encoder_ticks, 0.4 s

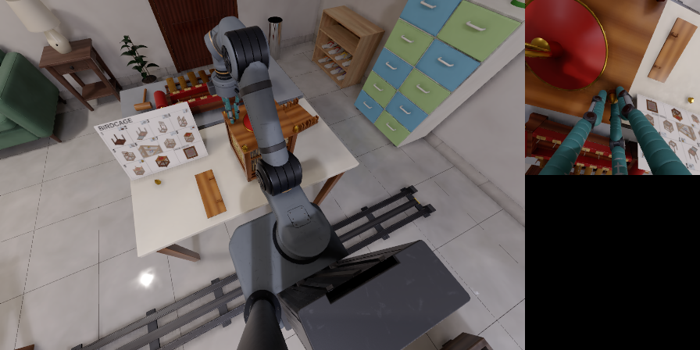R joints 1 -2 34 82 -21 75 -82, 632 6 285, 0 1 -100, -88 47 0, 24. Torso joints 777. Base. Camera 1 142 873, 45 -20 -87, -41 -91 0
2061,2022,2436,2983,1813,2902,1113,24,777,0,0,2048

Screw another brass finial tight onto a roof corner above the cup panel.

2062,2021,2433,2978,1809,2913,1109,16,777,0,0,2048
